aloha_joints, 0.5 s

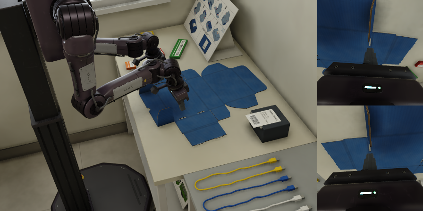R joints -7 -1 -23 95 34 -77 -14, 424 -117 63, 18 0 -98, -3 100 0, 0. L joints -9 -1 -23 96 40 -76 -15, 417 122 63, 19 1 -98, -3 100 0, 0. Torso joints 858. Base. Camera -5 -1249 1099, 21 74 -64, 94 -34 -8
[-0.149, -0.022, -0.405, 1.679, 0.695, -1.321, -0.268, 0.00, -0.131, -0.016, -0.397, 1.664, 0.599, -1.338, -0.238, 0.00, 0.858, 0.000, 0.000, 0.000]

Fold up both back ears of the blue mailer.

[0.287, -0.092, -0.081, 1.155, 0.473, -1.413, -0.332, 0.00, 0.318, -0.095, -0.092, 1.113, 0.396, -1.406, -0.302, 0.00, 0.858, 0.000, 0.000, 0.000]
